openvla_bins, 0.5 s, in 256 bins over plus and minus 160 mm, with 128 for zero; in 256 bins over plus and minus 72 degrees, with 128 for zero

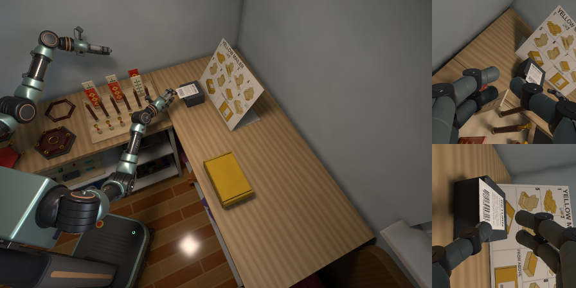R -230 -256 1249, 52 -58 63, 29 -58 -76, 24, tips 0 -21 146, 12 19 147, -12 20 147. L -531 -455 1144, 74 -9 66, 66 23 -71, 11, tips 0 15 146, 12 -13 147, -12 -13 147. Base. Camera 1082, 4 -50 -86

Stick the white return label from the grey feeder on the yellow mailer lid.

130 130 165 128 128 127 49 128 128 128 128 128 128 128 128 128 128 128 128 128 128 128 22 128 128 128 128 128 128 128 128 128 128 128 128
